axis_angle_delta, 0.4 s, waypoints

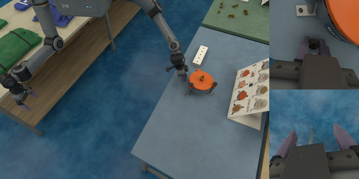R 483 -325 120, 9 11 -99, -99 -9 -9, 94. L 100 653 19, 2 42 -91, 100 -5 0, 28. Base. Camera 892 449 1041, -53 -12 -84, -15 99 -5

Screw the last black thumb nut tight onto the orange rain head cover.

right position: 0.0 0.0 0.0
left position: 0.0 0.0 1.3; gripper: 0.0
base: 0.0 0.0 0.0
